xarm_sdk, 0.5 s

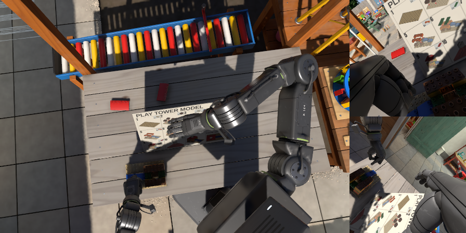R 367 -81 1149, 0 0 -100, 54 84 0, 81, tips 13 -31 89, 18 110 90, 3 111 91, -10 111 88, -26 105 69. L 370 193 917, -3 -20 -98, -88 47 -7, 0, tips 18 -37 68, 15 -38 104, 5 -37 62, -9 -34 55, -19 -32 50. Base. Camera 350 26 1933, 12 -13 -98, -70 -72 1
right.set_servo_cartesian([367.5, -80.8, 1148.8, 179.9, 0.1, 147.2])
right.set_gripper_position(850)
right.move_thumb(13.0, -31.0, 89.3)
right.move_index(17.7, 110.0, 89.6)
right.move_middle(3.2, 110.8, 90.7)
right.move_ring(-10.3, 110.9, 87.7)
right.move_little(-26.0, 105.4, 69.3)
left.set_servo_cartesian([370.1, 193.3, 916.9, -175.9, -10.8, -118.6])
left.set_gripper_position(0)
left.move_thumb(18.1, -36.8, 67.6)
left.move_index(14.9, -38.4, 104.0)
left.move_middle(5.1, -36.8, 62.4)
left.move_ring(-8.5, -33.6, 55.4)
left.move_little(-18.6, -32.5, 49.9)
base.move(0.0, 0.0, 0.0)

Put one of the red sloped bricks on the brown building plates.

right.set_servo_cartesian([368.9, -78.7, 1148.4, 180.0, 0.1, 147.2])
right.move_thumb(12.2, -31.2, 88.9)
right.move_index(17.6, 109.7, 90.1)
right.move_middle(3.0, 110.8, 90.8)
right.move_ring(-10.2, 111.1, 87.5)
right.move_little(-25.6, 105.2, 69.5)
left.set_servo_cartesian([371.3, 195.1, 916.0, -175.9, -10.9, -118.7])
left.move_thumb(18.1, -37.2, 67.6)
left.move_index(13.9, -39.8, 105.1)
left.move_middle(5.1, -36.8, 62.3)
left.move_ring(-7.9, -34.1, 55.4)
left.move_little(-18.6, -32.5, 49.8)
base.move(100.9, 83.5, 7.1)
